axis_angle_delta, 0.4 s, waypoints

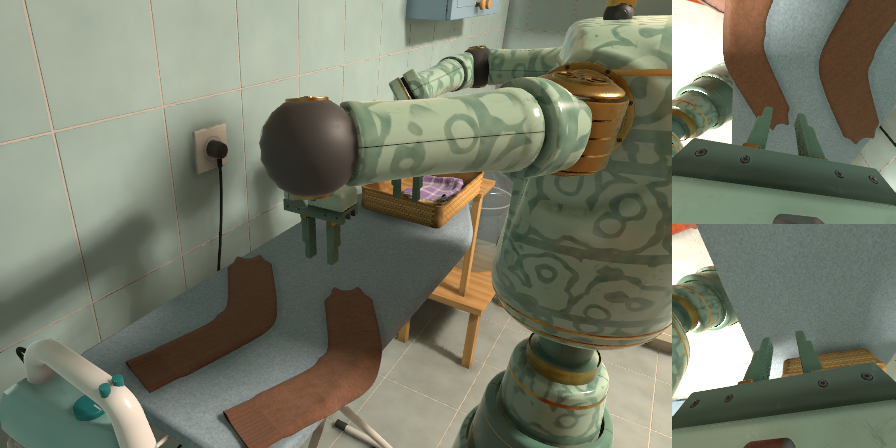R 369 -53 1004, -6 0 -100, 100 -1 -6, 33. L 374 259 1004, -4 -2 -100, 100 0 -4, 33. Base. Camera -31 868 1416, 47 -76 -44, -84 -54 3

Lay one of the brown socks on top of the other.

right position: -0.1 0.0 0.0; rotation: -0.62 -0.77 0.17 0.1
left position: -0.1 0.0 0.0; rotation: -0.79 -0.61 0.09 0.1
base: 0.4 9.6 3.1
